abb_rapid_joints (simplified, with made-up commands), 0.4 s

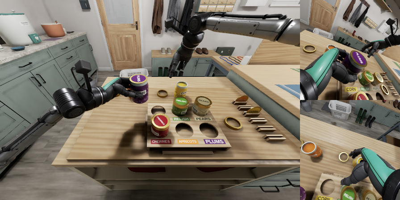R joints 125 30 -109 70 106 -68 56, 646 -105 199, -26 33 -91, 93 -17 -33, 88, tips 15 -5 124, 24 99 125, 7 98 125, -10 40 66, -22 39 59. L joints 36 51 -27 133 44 -45 95, 506 46 200, 18 -91 -37, -98 -19 -2, 65, tips 15 -10 124, 20 -90 125, 4 -90 126, -13 -89 122, -27 -86 109. Torso joints 184. Base. Head 0 30. Camera 179 0 435, 75 0 -66, 0 -100 0
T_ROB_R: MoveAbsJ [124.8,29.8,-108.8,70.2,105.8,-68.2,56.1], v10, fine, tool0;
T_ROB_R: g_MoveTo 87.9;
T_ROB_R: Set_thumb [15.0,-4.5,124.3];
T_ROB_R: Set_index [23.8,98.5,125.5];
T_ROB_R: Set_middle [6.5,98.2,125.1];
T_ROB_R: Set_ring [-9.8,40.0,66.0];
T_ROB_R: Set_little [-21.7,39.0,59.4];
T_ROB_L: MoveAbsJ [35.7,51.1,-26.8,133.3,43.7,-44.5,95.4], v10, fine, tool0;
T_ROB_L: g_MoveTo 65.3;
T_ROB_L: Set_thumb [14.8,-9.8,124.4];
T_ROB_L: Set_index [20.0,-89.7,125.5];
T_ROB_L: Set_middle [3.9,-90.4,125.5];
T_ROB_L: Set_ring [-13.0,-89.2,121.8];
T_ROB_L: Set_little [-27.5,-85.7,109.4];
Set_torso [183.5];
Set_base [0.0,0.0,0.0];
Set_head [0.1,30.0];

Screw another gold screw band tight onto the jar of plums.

T_ROB_R: MoveAbsJ [116.5,23.5,-107.6,61.3,99.6,-55.1,27.3], v200, fine, tool0;
T_ROB_R: g_MoveTo 87.3;
T_ROB_R: Set_thumb [15.0,-4.4,124.3];
T_ROB_R: Set_index [23.7,98.6,125.4];
T_ROB_R: Set_middle [6.5,98.5,125.1];
T_ROB_R: Set_ring [-9.8,40.8,66.2];
T_ROB_R: Set_little [-21.5,39.0,59.5];
T_ROB_L: MoveAbsJ [35.8,51.2,-26.7,133.5,43.8,-44.7,95.6], v10, fine, tool0;
T_ROB_L: g_MoveTo 50.6;
T_ROB_L: Set_thumb [17.2,-40.8,118.6];
T_ROB_L: Set_index [19.9,-69.7,124.5];
T_ROB_L: Set_middle [4.3,-79.9,124.5];
T_ROB_L: Set_ring [-12.8,-86.0,121.9];
Set_base [0.0,0.1,0.0];
